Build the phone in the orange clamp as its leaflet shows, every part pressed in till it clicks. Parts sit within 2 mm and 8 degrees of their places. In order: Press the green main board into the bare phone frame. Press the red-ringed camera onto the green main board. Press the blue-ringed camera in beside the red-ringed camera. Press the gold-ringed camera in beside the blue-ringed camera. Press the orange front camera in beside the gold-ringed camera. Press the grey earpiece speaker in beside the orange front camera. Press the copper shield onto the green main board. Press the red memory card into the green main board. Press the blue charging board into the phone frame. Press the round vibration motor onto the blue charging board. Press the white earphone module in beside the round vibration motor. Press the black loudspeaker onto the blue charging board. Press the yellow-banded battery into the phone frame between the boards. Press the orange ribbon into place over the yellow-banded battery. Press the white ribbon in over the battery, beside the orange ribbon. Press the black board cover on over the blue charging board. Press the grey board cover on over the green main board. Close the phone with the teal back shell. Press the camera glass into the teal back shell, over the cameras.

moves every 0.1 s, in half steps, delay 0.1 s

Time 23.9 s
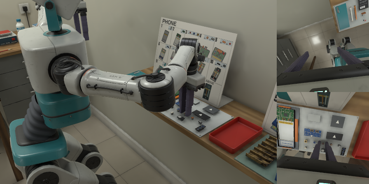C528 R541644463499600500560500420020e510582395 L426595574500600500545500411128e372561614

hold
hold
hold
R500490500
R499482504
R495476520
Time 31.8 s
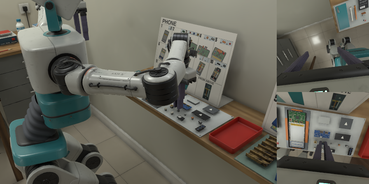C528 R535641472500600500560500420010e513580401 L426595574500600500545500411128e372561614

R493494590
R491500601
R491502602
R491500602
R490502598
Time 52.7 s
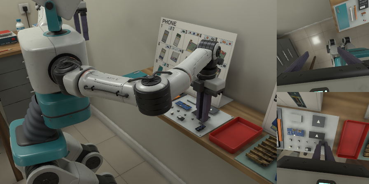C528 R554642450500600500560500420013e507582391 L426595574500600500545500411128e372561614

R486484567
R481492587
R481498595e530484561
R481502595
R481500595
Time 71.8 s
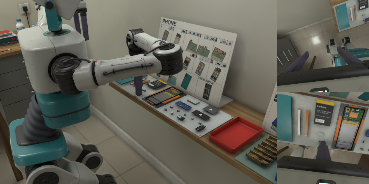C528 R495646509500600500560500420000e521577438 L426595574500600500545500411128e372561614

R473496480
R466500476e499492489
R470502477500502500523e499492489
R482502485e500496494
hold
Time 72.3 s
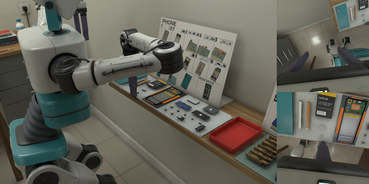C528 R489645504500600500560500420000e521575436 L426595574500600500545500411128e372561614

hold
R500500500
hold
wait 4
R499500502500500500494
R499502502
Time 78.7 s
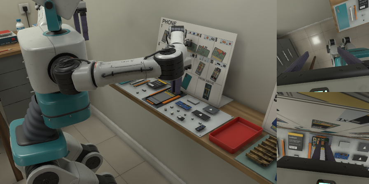C528 R537644507500600500560500420015e521579434 L426595574500600500545500411128e372561614

hold
R501498498500498500500
R501482496500498500540
R504470482500500500540
R506470464500502500540
R508484439500500500540
R510496421500500500540e489494427
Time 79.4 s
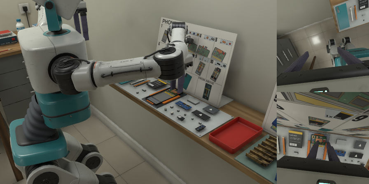C528 R537639503500600500560500420045e521578430 L426595574500600500545500411128e372561614

R512500413500500500531
R511500417
R510502434
R507504454
R505510479
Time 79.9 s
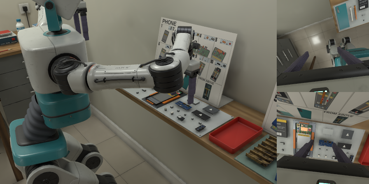C528 R540639482500600501560500420086e516578410 L426595574500600500545500411128e372561614

R504514495
R504510501
hold
hold
hold
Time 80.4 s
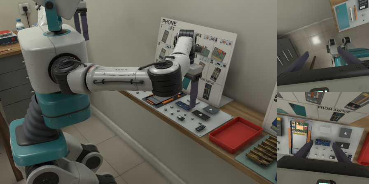C528 R541641479500600500560500420086e516579409 L426595574500600500545500411128e372561614

R500506500500500500496
R500512500
R500516500
R500516500
hold
hold
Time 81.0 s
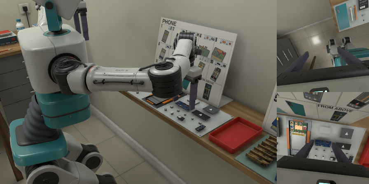C528 R541644479500600500560500420082e516581408 L426595574500600500545500411128e372561614

hold
R502500501500500500484
hold
hold
hold
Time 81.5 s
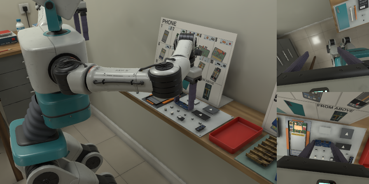C528 R541644479500600500560500420069e516581409 L426595574500600500545500411128e372561614

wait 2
R500490500
R496480501
R481474506
R461476516
R436484527
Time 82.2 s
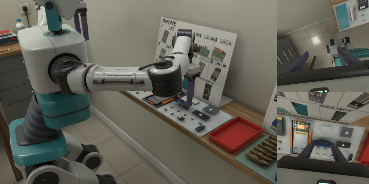C528 R538640480500600500560500420069e516579409 L426595574500600500545500411128e372561614

R416494535
R407500538e506486525
R407502538
R426506530
R449514519
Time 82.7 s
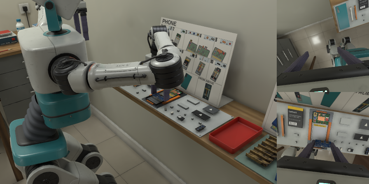C528 R516639490501600500560499420069e517576414 L426595574500600500545500411128e372561614

R473518510
R492518504
R500512500
R502508501
hold
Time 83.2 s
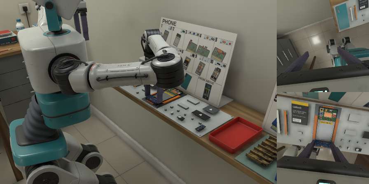C528 R511643492500600500560500420069e518578417 L426595574500600500545500411128e372561614

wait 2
R501500498
R499500497500500500510
R498500499500500500505
R500500500
hold
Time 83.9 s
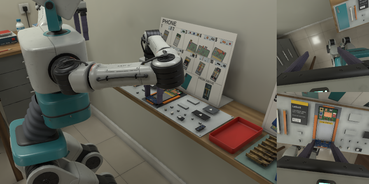C528 R511643492500600500560500420069e518578417 L426595574500600500545500411128e372561614

hold
hold
hold
R500496500
R500494500500500500460
R499496502500500500460
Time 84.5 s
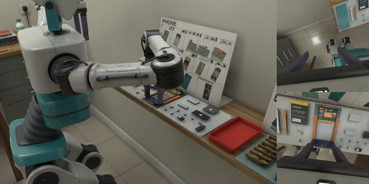C528 R511643492500600500560500420074e518578417 L426595574500600500545500411128e372561614

R500500500500500500460
R500500500500500500466
hold
hold
hold
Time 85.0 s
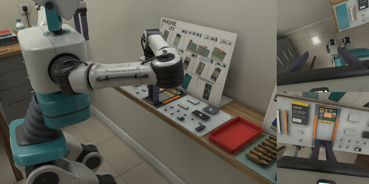C528 R511642492500600500560500420011e518578417 L426595574500600500545500411128e372561614

hold
hold
R500506500
R500512500
R500514500
R500514500
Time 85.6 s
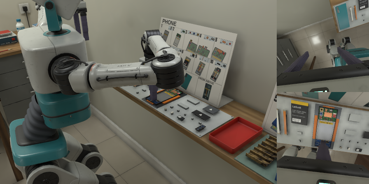C528 R511644492500600500560500420000e519578417 L426595574500600500545500411128e372561614

R500518500
R500520500
R500520500
hold
hold
R500500500
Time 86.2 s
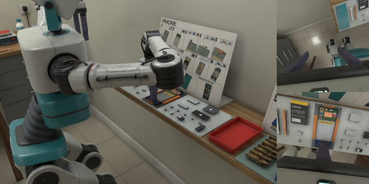C528 R511644492500600500560500420000e519579417 L425595574500600500545500411128e372561614

R501482496500500500526
R510470482
R521470463
R535484440
R545496424e473506425
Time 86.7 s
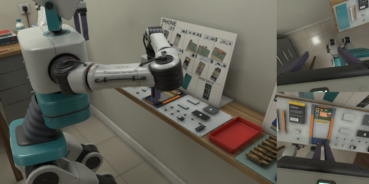C528 R514639486500600500560500420023e517577413 L426595574500600500545500411128e372561614

R540502431e473506436
R529504453e481506458
R516510478
R508514494
hold
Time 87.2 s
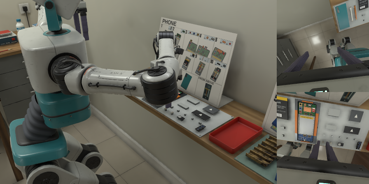C528 R522640473500600500560500420026e511579399 L426595574500600500545500411128e372561614

hold
R499500502
hold
R500502500500500500496
R500508500
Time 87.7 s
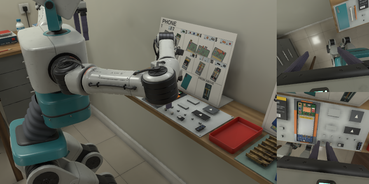C528 R522641473500600500560500420026e512580399 L426595574500600500545500411128e372561614

R498514499
R498514499
R500512500
hold
hold
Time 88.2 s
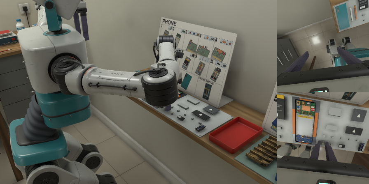C528 R522644473500600500560500420022e512581399 L426595574500600500545500411128e372561614

R500500500500500500487
hold
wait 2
R500492500
R499482504
R491474514
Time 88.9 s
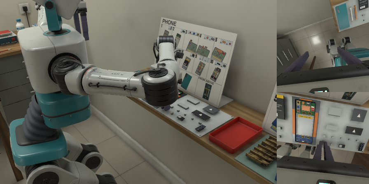C528 R522643473500600500560500420009e512581399 L426595574500600500545500411128e372561614

R480476529
R464484549
R455494565
R451500570e522482571
R452502568
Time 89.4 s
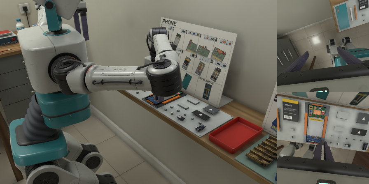C528 R515638484500600500560500420009e516578409 L426595574500600500545500411128e372561614

R461508554
R473514537
R487518519
R496516507
R500512500
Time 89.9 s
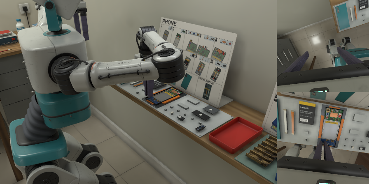C528 R506641496500600500560500420009e519576423 L426595574500600500545500411128e372561614

R500508500
hold
hold
hold
R501500498
R501500498500500500505
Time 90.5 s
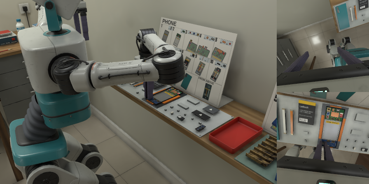C528 R506643496500600500560500420009e520577423 L426595574500600500545500411128e372561614

hold
hold
hold
hold
R500496500
R503494499
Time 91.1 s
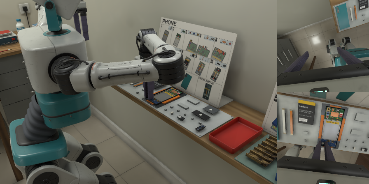C528 R506643496500600500560500420014e520577422 L426595574500600500545500411128e372561614

R511496493
R517502487
R512508489
R503512497
R500512500
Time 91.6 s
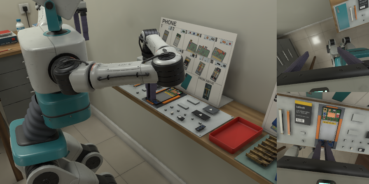C528 R509643494500600500560500420014e519578420 L426595574500600500545500411128e372561614

R500514500
hold
hold
R498498499
R501482498500500500509
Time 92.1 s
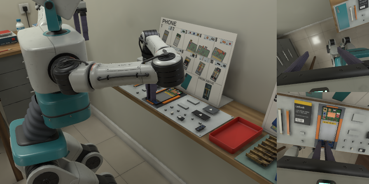C528 R509644494500600500560500420014e519578420 L426595574500600500545500411128e372561614

R508472488
R518474472
R530486455500502500500e486494453
R540494439
R544498433
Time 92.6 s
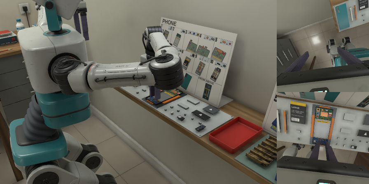C528 R514639487500600501560500420023e517577413 L426595574500600500545500411128e372561614

R544500433498502499500
R543500434
R543500436500502500500
R534502448
R525506464
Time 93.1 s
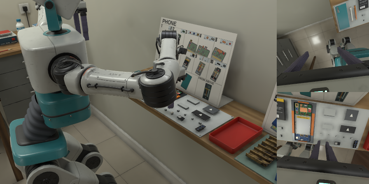C528 R525639469500600501558501419023e510580396 L426595574500600500545500411128e372561614

R514510484
R506514496
R501510503
hold
hold
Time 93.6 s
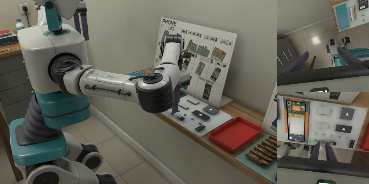C528 R528641466500600501558501419023e508581393 L426595574500600500545500411128e372561614

hold
R500506500498498499496
R500514500500496500500
R499516502
R500512500
hold
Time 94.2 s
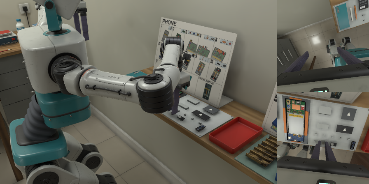C528 R528643466500600500560500420019e508582393 L426595574500600500545500411128e372561614

R500502500
R500500500500500500488
hold
hold
hold
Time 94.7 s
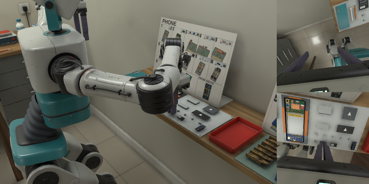C528 R528644466500600500560500420006e508582393 L426595574500600500545500411128e372561614

R500492500
R499482504
R488476517e508484515
R474476533e514478528
R457484557
